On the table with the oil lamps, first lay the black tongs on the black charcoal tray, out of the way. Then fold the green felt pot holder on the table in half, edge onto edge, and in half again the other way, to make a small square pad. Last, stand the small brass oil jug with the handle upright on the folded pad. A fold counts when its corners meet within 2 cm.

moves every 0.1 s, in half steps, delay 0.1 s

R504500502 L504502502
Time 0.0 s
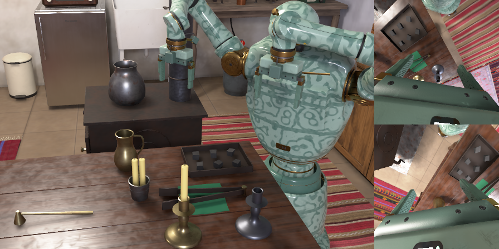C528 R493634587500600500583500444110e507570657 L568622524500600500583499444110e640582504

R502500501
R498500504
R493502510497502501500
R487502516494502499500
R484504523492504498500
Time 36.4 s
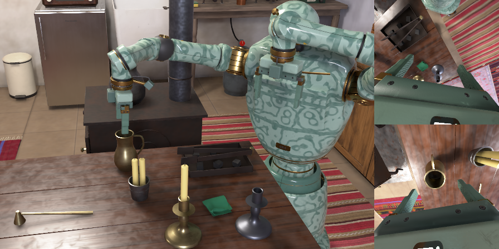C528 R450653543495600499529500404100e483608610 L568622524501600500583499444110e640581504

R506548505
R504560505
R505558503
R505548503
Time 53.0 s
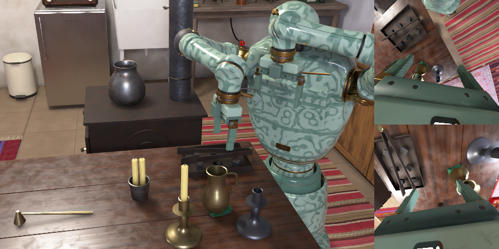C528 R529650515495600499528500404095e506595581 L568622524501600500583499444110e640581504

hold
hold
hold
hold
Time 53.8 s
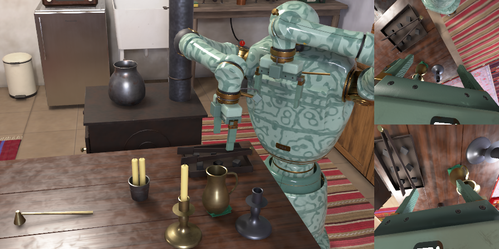C528 R529650515495600499528500404095e506595581 L568622524501600500583499444110e640581504

hold
hold
hold
hold
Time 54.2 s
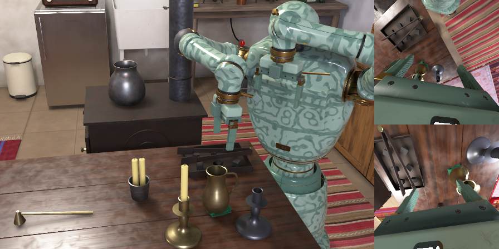C528 R529650515495600499528500404095e506595581 L568622524501600500583499444110e640581504

hold
hold
hold
hold
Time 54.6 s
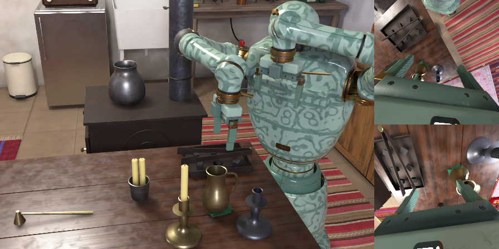C528 R529650515495600499528500404095e506595581 L568622524501600500583499444110e640581504

hold
hold
hold
hold
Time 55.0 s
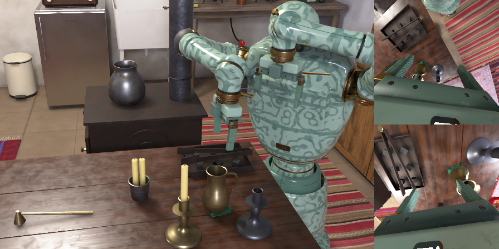C528 R529650515495600499528500404095e506595581 L568622524501600500583499444110e640581504

hold
hold
hold
hold
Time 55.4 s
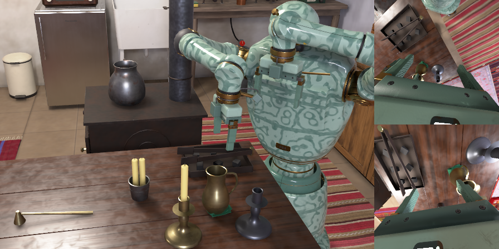C528 R529650515495600499528500404095e506595581 L568622524501600500583499444110e640581504

hold
hold
hold
hold
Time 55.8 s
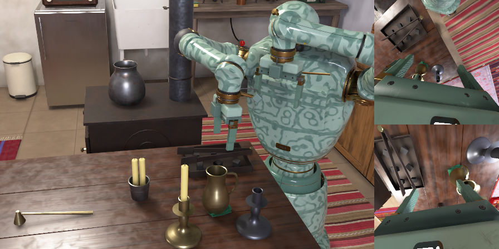C528 R529650515495600499528500404095e506595581 L568622524501600500583499444110e640581504

hold
hold
hold
hold
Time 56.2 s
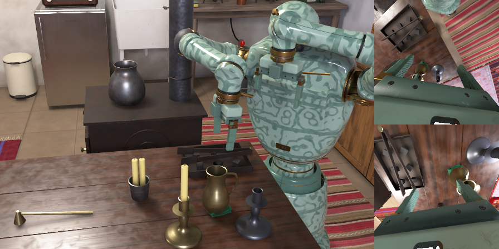C528 R529650515495600499528500404095e506595581 L568622524501600500583499444110e640581504

hold
hold
hold
hold
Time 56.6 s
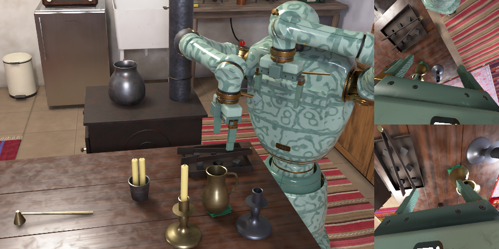C528 R529650515495600499528500404095e506595581 L568622524501600500583499444110e640581504

hold
hold
hold
hold
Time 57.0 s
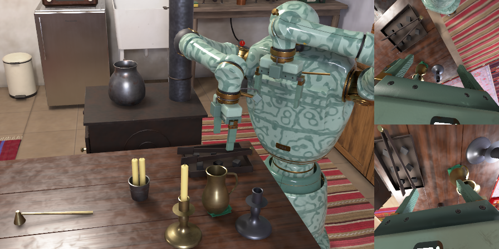C528 R529650515495600499528500404095e506595581 L568622524501600500583499444110e640581504

hold
hold
hold
hold
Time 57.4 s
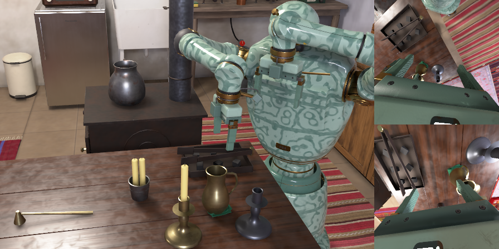C528 R529650515495600499528500404095e506595581 L568622524501600500583499444110e640581504

hold
hold
hold
hold
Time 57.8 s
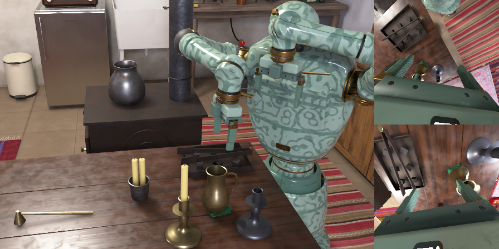C528 R529650515495600499528500404095e506595581 L568622524501600500583499444110e640581504

hold
hold
hold
hold
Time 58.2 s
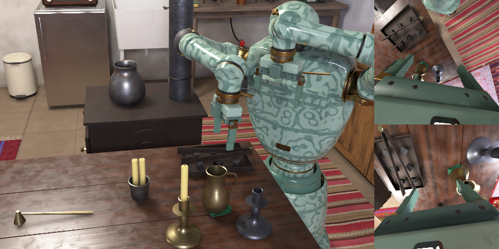C528 R529650515495600499528500404095e506595581 L568622524501600500583499444110e640581504

hold
hold
hold
hold
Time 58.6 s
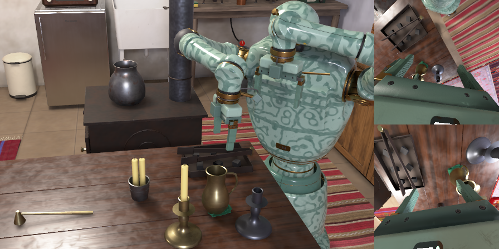C528 R529650515495600499528500404095e506595581 L568622524501600500583499444110e640581504

hold
hold
hold
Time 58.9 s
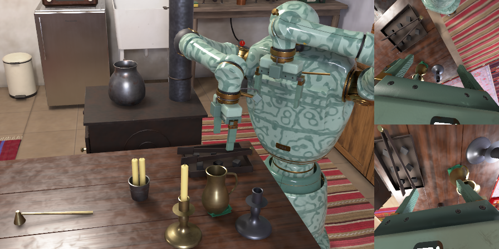C528 R529650515495600499528500404095e506595581 L568622524501600500583499444110e640581504

hold
hold
hold
hold
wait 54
done
